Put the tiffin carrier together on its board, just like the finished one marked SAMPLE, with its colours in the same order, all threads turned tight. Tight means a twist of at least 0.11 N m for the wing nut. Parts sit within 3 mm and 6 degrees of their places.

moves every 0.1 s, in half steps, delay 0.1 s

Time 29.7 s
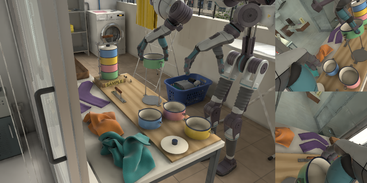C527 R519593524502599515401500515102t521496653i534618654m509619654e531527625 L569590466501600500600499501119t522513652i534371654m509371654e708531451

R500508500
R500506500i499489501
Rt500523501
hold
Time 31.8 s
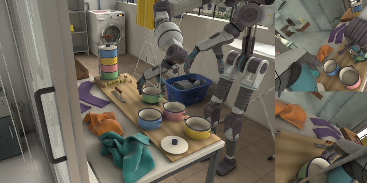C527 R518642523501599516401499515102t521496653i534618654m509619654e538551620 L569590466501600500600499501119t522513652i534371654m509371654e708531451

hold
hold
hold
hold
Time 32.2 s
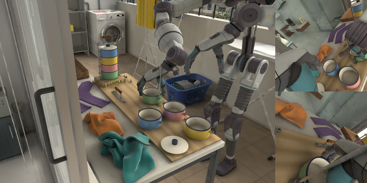C527 R519644523501599515401498515102t521496653i534618654m509619654e539553620 L569590466501600500600499501119t522513652i534371654m509371654e708531451

Rt500515501i499493501m501493500 Lt500499501i500502501m500501500
Rt500504500i500498500m500498500 Lt500501500i500499500m500499500
Rt500499500i500501500m500501500
Li500499500
Ri500501500m500501500
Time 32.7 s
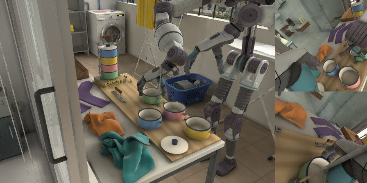C527 R519644523501599515401498515106t521494653i534620654m509621654e539553620 L569590466501600500600499501119t522513652i534370654m509370655e708531451

R498498500t500500501i500501500m500501500 L498502502
R500480500t500497500i500503500m500503500 L493514509500490500500
R500458500t500494499i500506500m500506500 L483528515500480500500
R498428500t501493498i500508499m500508500e483460511 L474542522500472500500
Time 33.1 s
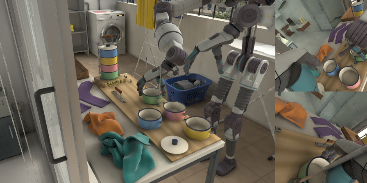C527 R519643524501599515401499515109t521493653i534621654m509622654e538553620 L569591467501600500600499504119t522514652i534370654m509370654e707532451

R498410504500498498500i500506500e479446516 L470550527500466500500
R495400514500492498500t500498500e475440532 L468556531500462500500
R490400527498484498500e472440552 L466556531498460500500
R487418543498476498500e468446577 L467558533498460500500
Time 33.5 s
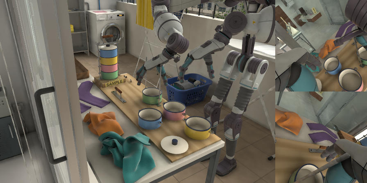C527 R518625525501599515401499513119t522486651i534630653m509630654e534543624 L563601472501600501596499527119t522514652i534370654m509370654e700537452

R483436558496468496500e470454595 L467558533498462500500
R481456564496464496500e475464608 L466558531498462500500
R477462564496464496500e481466612 L464554531498462500500
R479470564496464496500e487470609 L466556531498462500500
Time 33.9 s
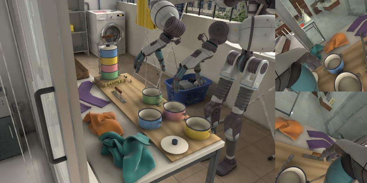C527 R515611535499599512400500491119t521486652i534630653m509630654e528533643 L556613478501600501585499553119t522514652i534370654m509370654e687546454

R481472566496464496500 L468560531498460500500
R481470564496464496500 L468558529498460500500
R479468564494464497500 L468556529498464498500e430540532
R479470564494464497500 L478552520498476498500
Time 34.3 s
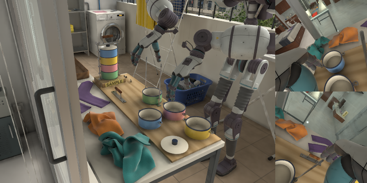C527 R511605548497600509406501465119t521486652i534630653m509630654e526527666 L549625484500600501567499574119t522514652i534370654m509370654e674556460

R477470566494464497500e517476609 L489544511498488500500
R479470564496462496500e521474605 L500526500
R481468564496462496500e524478600 L502508500
R481472564494464497500e528482596
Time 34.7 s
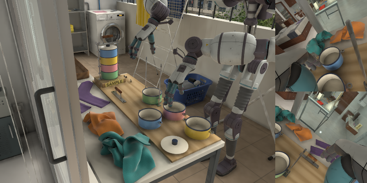C527 R506597563497600505421501439119t521486652i534630653m509630654e530521693 L546633487500600500558500582119t522514652i534370654m509370654e667561463

R479470564494464495500
R477470564494464495500
R477472562496466496500
R480478552496472496500
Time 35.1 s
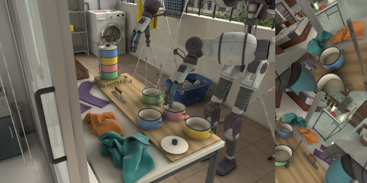C527 R502592574498600502437500422119t521486652i534630653m509630654e535518707 L546633487500600500558500581119t522514652i534370654m509370654e667561463

R487482537496478496500
R492490519
hold
hold
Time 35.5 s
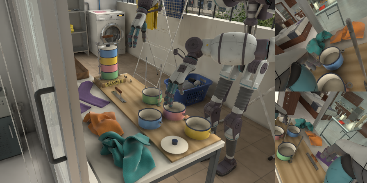C527 R500588583499600499451498413119t521486652i534630653m509630654e539517717 L546633487500600500558500581119t522514652i534370654m509370654e667561463

R500502500
hold
hold
hold
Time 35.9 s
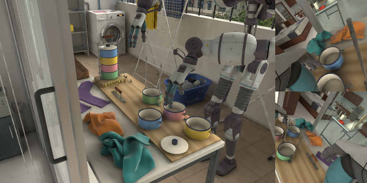C527 R499588583499600499450499413119t521486652i534630653m509630654e539517717 L546633487500600500558500581119t522514652i534370654m509370654e667561463

R500502502
hold
hold
hold
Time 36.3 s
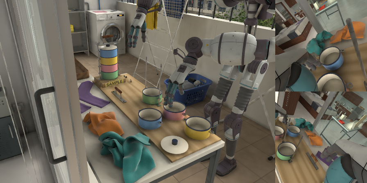C527 R500588583499600499450499413119t521486652i534630653m509630654e539518717 L546633487500600500558500581119t522514652i534370654m509370654e667561463

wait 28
L500516500
L498534502
L500550502500500498500
L500554500
L500548500e497514508
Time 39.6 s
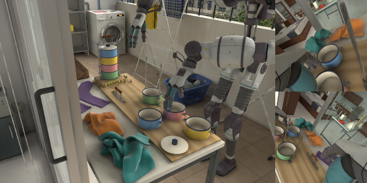C527 R500589583499600499450499413119t521486652i534630653m509630654e539518717 L546641487501600500558499581119t522514652i534370654m509370654e666565465

L500536500
L500516500
hold
L500500500
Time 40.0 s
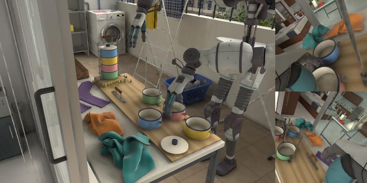C527 R500588583499600499450499413119t521486652i534630653m509630654e539517717 L546647487501600500558499581119t522514652i534370654m509370654e666566466

hold
hold
R500500500 Lt500498501i500505501m500503500
L500498502500500502500t500494501i500509501m500506500
L502500502t500491501i500511500m500509500
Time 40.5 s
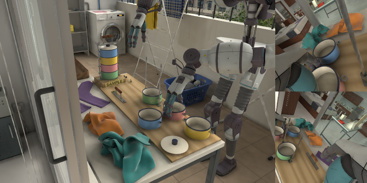C527 R500588583499600499450499413119t521486652i534630653m509630654e539517717 L546647487501600500558500581119t522513652i534374654m509372654e666567466

Lt500489501i500505500m500510500
L500502500t500500501i500498500m500505500
Lt500496502i499505501m500501500
Lt500487504i499512502m500506501
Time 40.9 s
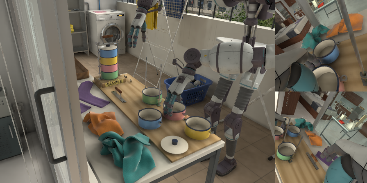C527 R500588583499600499450499413119t521486652i534630653m509630654e539517717 L546647487500600500558500581109t522508654i534378654m509379654e666567466

Lt500477503i499515501m500512500
Lt500474504i499515502m500513500
L500498500t500474503i499515501
L500480500m500513500
L500458500
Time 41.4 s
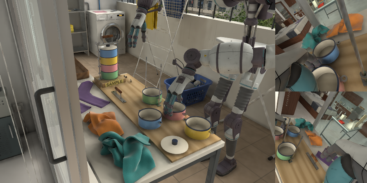C527 R500588583499600499450499413119t521486652i534630653m509630654e539517717 L546647487500600500558500581105t521506654i534381655m509381655e666567466

L500428498
L502408500e501460482
L502394500e498452480
L500392502e497452482
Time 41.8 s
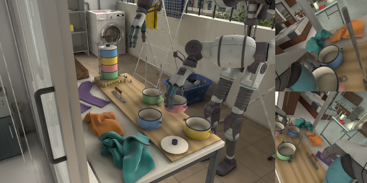C527 R500588583499600499450499413119t521486652i534630653m509630654e539518717 L546634487500600500558500582104t521505654i534381655m509381655e667562464

L500392500e497454484
L500390500e495454486
L498390504e489456489
L493390511500502498500e483456493
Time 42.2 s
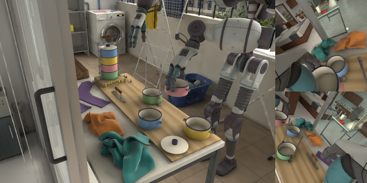C527 R500589583500600499450499413119t521486652i534630653m509630654e539518717 L546612487500600500558500582104t521505654i534381655m509381655e667552460

L486398523500504498500e470460498
L475402536500506498500e458462505
L464420553500506498500e443470513
L453428566500508500500e432474522
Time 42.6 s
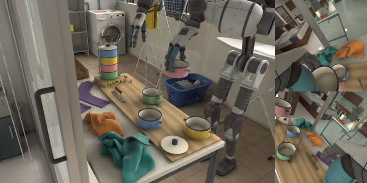C527 R500589583500600499450499413119t521486652i534630653m509630654e539517717 L542588493500600500560500580104t521505654i534381655m509381655e658542460

L448446577500510500500t502476503e424482528
L445458583500510498500e421484535
L443468587500512498500e419488539
L443472585500512500500e423490542
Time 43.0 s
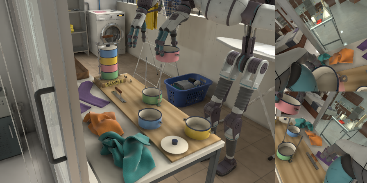C527 R500589583500600499450499413119t521486652i534630653m509630654e539518717 L533578507501600500565500576104t522505654i534381654m509381655e646540465

L450496574500510502500e437500539
L459522560500508502500e453510534
L475556536e476528522
L489578517t500477503e495538512
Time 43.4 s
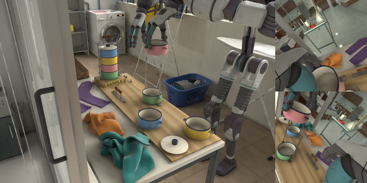C527 R499588583499600499450499413119t521486652i534630653m509630654e539517717 L522577522501600500570500571104t522505654i534381654m509381655e632539473

L498572502
L500548500
L502524500
hold
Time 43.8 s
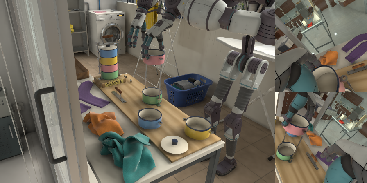C527 R500588583499600499450499413119t521486652i534630653m509630654e539518717 L520591524501600500571500571104t522506654i534381655m509381655e632547475

hold
hold
hold
hold
hold
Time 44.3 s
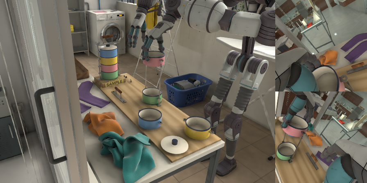C527 R500588583499600499450499413119t521486652i534630653m509630654e539518717 L520592524500600500571500571104t522506654i534381655m509381655e632547475

hold
L500500500
L498506498500502498500t499477503
L498508498
L498510498500500498500
L498508498
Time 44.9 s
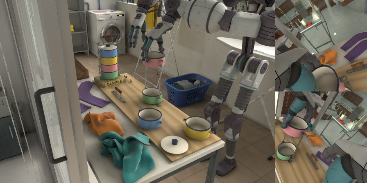C527 R500588583499600499450499413119t521486652i534630653m509630654e539518717 L520593524501600500571499570104t521506654i534381655m509381655e632547475

L498508500
L500508502
L500510502
L500510500
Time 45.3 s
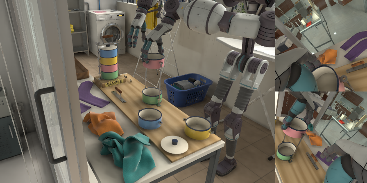C527 R500588583499600499450499413119t521486652i534630653m509630654e539518717 L520595524502600500571499570104t521506654i534381655m509381655e632548476

L500508500
L500506500
hold
hold
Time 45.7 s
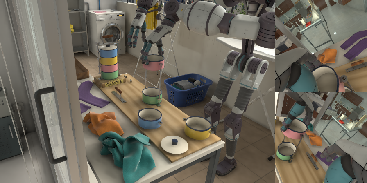C527 R500588583499600499450499413119t521486652i534630653m509630654e539518717 L520597524502600500571499570104t521506654i534381655m509381655e632549476

hold
L500516500
L500536500
L500562500e506524503
L500576500e506528505
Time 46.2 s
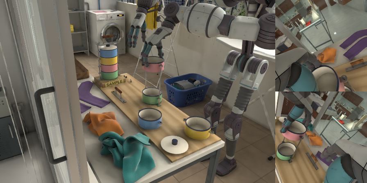C527 R500589583500600499450499413119t521486652i534630653m509630654e539518717 L520602524502600500571499570104t521506654i534381655m509381655e633552476

L500588500e509536509
L500590500e509542511
L500586500e509540511
L502580500t501478503i499516501e507536511
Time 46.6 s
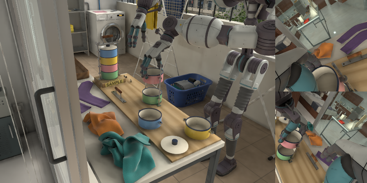C527 R500588583499600499450499413119t521486652i534630653m509630654e539518717 L520620524502600500571499570104t521506654i534382655m509381655e634560479

L502560500e507526509
L500542500e505518508
L500526500
L502520500
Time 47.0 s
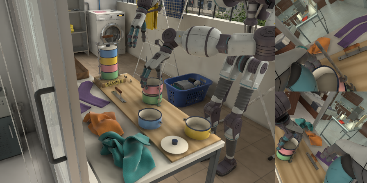C527 R499588583499600499450499413119t521486652i534630653m509630654e539517717 L520631524502600499571499570104t521506654i534382655m509382655e635564480

L500510500
hold
hold
hold
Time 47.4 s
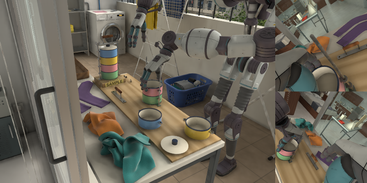C527 R500588583499600499450499413119t521486652i534630653m509630654e539517717 L520634524501600499571499570104t521507654i534382654m509382655e635565481

hold
Lt500487502i500509501m500507500
Lt500498500i500501500m500501500
Lt500501500i500499500m500499500
L500502500
Li500499500m500499500
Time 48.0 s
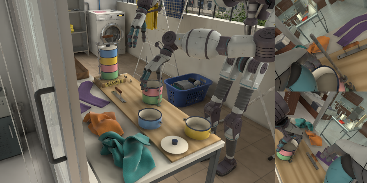C527 R500589583499600499450499413119t521486652i534630653m509630654e539518717 L520634524501600499571500570107t521509653i534381654m509381655e635565481

L500498500t500499500m500499500
L500480500t500502499i500496500m500496500
L500456498t500504499i499490499m500489500
L500422498e495464484
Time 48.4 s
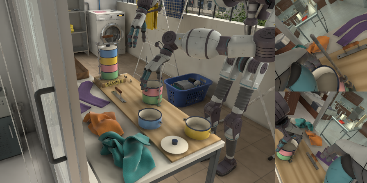C527 R500589583500600499450499413119t521486652i534630653m509630654e539518717 L520632524502600500571499570113t521510653i534377654m509377655e635564480

L505404494m500495500e496452480
L516406477500498500500e510454471
L528426456500496500500e529462463
L544466430500494498500e555478457
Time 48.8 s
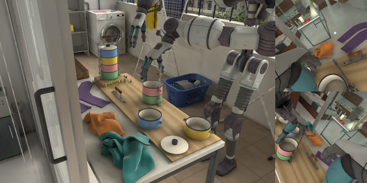C527 R499588583499600499450499413119t521486652i534630653m509630654e539517717 L521615522501600499571500571119t521513652i533370653m509369655e636557476

L553496411500494498500e572488454
L558520405502494500500e583498455
L560530405502494500500e585502459
L559528407500494500500e583498463
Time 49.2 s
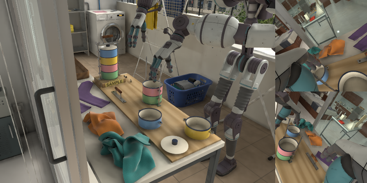C527 R500589583500600499450499413119t521486652i534630653m509630654e539518717 L534614503501600500567499574119t521513652i533370653m509369655e654554465

L557526407500494500500e582494467
L559532407500494500500e580496471
L558530405500494500500e580494473
L559528407500492500500e578492477
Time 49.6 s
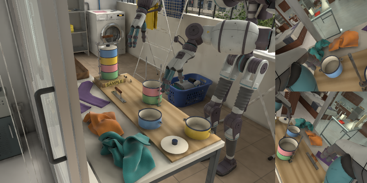C527 R500589583500600499450499413119t521486652i534630653m509630654e539518717 L545619486501600500565499576119t521513652i533370653m509369655e667553460

L559528407500492500500e575492482
L557528407500494502500e573490484
L557530407500494502500e571490486
L553528415500494500500e561490491
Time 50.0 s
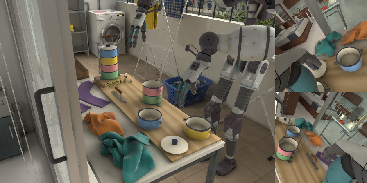C527 R500588583499600499450499413119t521486652i534630653m509630654e539518717 L557625467501600500561499579119t521513652i533370653m509369655e683551456

L546524426498494500500e550492494
L528528454
L514536481500498500500
L502520496
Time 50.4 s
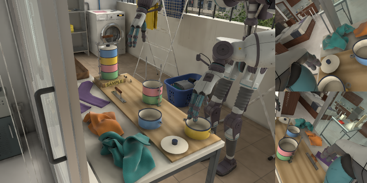C527 R500588583499600499450499413119t521486652i534630653m509630654e539517717 L567631452501600500558500582119t521513652i533370653m509369655e694550455

hold
hold
hold
L500504500
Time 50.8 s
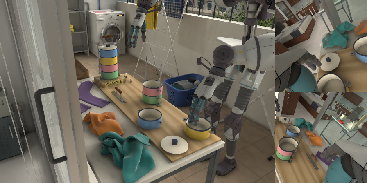C527 R499588583499600499450499413119t521486652i534630653m509630654e539518717 L567633451501600500558500582119t521513652i533370653m509370655e694551455

L500518500
L500534502
L500550502
L500554500500502500500
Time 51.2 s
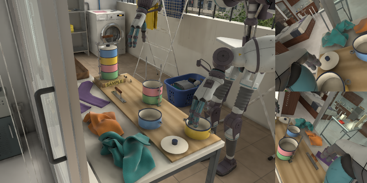C527 R500588583499600499450499413119t521486652i534630653m509630654e539518717 L567637452501600500558500582119t521513652i533370653m509370655e693553456

L500548500e492514505
L500536500
L500518500
hold
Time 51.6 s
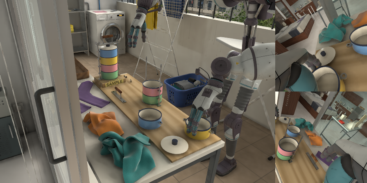C527 R500588583499600499450499413119t521486652i534630653m509630654e539518717 L567646452501600500558499581119t521513652i533370653m509370655e692556457

hold
hold
L500498500500498500500t500493501i500507501m500503499
L498496500t500491501i500509501m500507499
